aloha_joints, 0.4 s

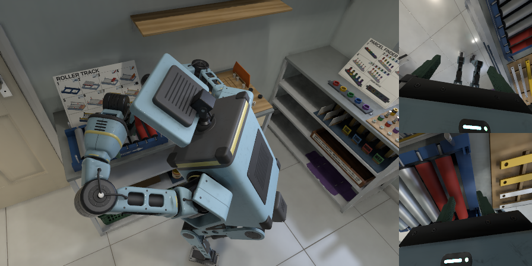R joints 119 51 -78 114 -89 99 109, 477 -233 869, 0 0 -100, -71 -70 0, 50. L joints 154 34 -85 108 -58 102 -101, 413 129 1066, 0 0 -100, 0 -100 0, 110. Torso joints 308. Base. Camera -7 665 1880, 16 -64 -75, -95 -31 7
[2.696, 0.599, -1.487, 1.890, -1.013, 1.780, -1.769, 1.00, 2.069, 0.886, -1.354, 1.994, -1.557, 1.726, 1.900, 0.46, 0.308, 0.000, 0.000, 0.000]

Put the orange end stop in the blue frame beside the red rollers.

[2.696, 0.599, -1.488, 1.891, -1.013, 1.780, -1.769, 1.00, 2.070, 1.187, -1.277, 2.148, -1.475, 1.767, 1.763, 0.46, 0.308, 0.000, 0.000, 0.000]
